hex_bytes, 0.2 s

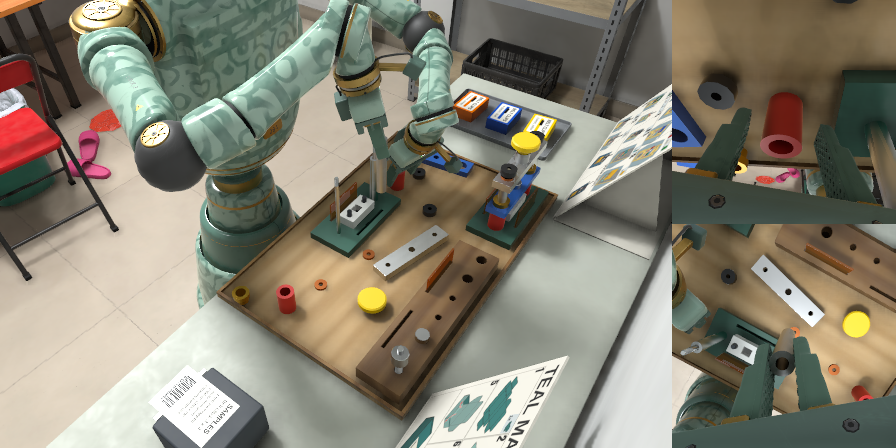R 54 550 723, 27 96 1, 7 -1 -100, 17. L 113 773 915, -23 93 29, -79 0 -61, 54. Base. Camera 822, -3 71 70, 100 4 0

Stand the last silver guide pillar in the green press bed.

65B6C07197F07FA827FFF800800800800800800837800800800
